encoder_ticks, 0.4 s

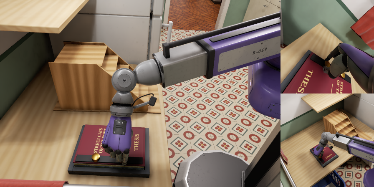R joints -39 78 111 38 -69 -81, 450 464 56, -1 0 -100, -32 95 0, 0, tips 10 32 121, 17 61 122, 7 32 70, -8 28 65, -17 31 57. Torso joints 699. Base. Camera 288 774 576, 29 -73 -62, -92 -40 4
1607,2937,111,2475,1266,1127,0,10,32,121,17,61,122,7,32,70,-8,28,65,-17,31,57,699,0,0,2048

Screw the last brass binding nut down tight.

1586,2929,75,2413,1430,1374,0,19,64,105,22,32,109,7,32,71,-8,29,63,-17,31,57,699,0,0,2048
